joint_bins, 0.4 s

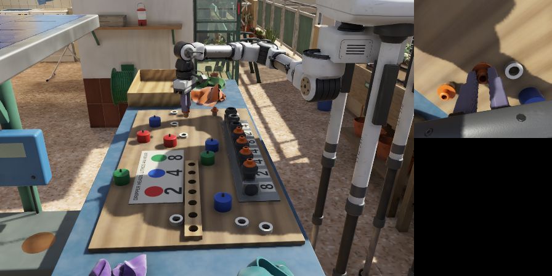R joints 73 95 -83 104 -84 95 -128, 703 -175 73, 1 0 -100, 35 94 0, 16. Torso joints 582. Base. Camera 576 1125 548, 3 -91 -42, -100 -3 0

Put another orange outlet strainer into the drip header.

137 135 145 178 147 131 172 23 128 128 128 128
